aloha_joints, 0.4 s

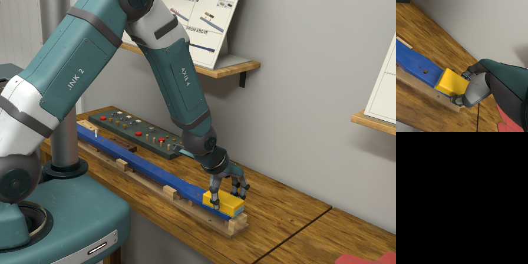R joints -86 34 120 -12 0, 80 520 937, 0 0 -100, 7 100 0, 44, tips 15 18 124, 20 75 125, 3 79 125. Torso joints 709. Base. Camera 722 -248 1547, -64 66 -39, 70 71 5
[-1.502, 0.601, 2.102, -0.203, -0.001, 0.46, 0.015, 0.018, 0.124, 0.020, 0.075, 0.125, 0.003, 0.079, 0.125, 0.709, 0.000, 0.000, 0.000]

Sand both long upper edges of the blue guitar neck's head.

[-1.503, 0.561, 2.108, -0.170, 0.000, 0.30, 0.018, 0.052, 0.114, 0.020, 0.052, 0.119, 0.004, 0.067, 0.122, 0.709, 0.000, 0.000, 0.000]
